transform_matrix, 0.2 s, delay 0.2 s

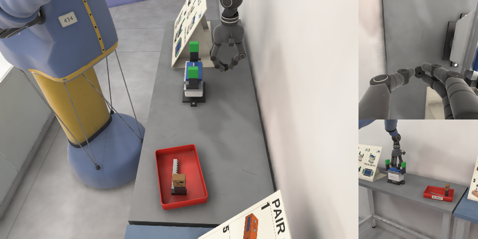R 737 195 77, 1 0 -100, -86 -51 -1, 15, tips 0 -19 176, 15 17 178, -15 20 177. Camera 1113 -631 719, -42 55 -73, 83 56 -5
matrix: 0.508 -0.861 0.007 0.737 -0.861 -0.508 0.000 0.195 0.004 -0.006 -1.000 0.077; gripper: 0.015; thumb: 0.000 -0.019 0.176; index: 0.015 0.017 0.178; middle: -0.015 0.020 0.177

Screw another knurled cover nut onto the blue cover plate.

matrix: 0.509 -0.861 0.004 0.723 -0.861 -0.509 -0.002 0.135 0.004 -0.002 -1.000 0.153; gripper: 0.001; thumb: 0.000 -0.010 0.172; index: 0.015 0.011 0.175; middle: -0.015 0.011 0.175
